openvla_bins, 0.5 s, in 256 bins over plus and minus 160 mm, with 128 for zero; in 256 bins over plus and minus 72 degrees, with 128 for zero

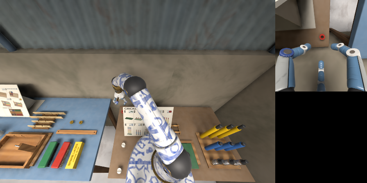R -154 96 861, 0 67 74, -83 -41 37, 63, tips 0 -40 147, 34 19 147, -34 20 147. Base. Camera 916, 0 -66 -75

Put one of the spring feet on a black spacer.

121 186 201 128 135 136 113 128 128 128 128 128 128 128 128 128 128 128 128
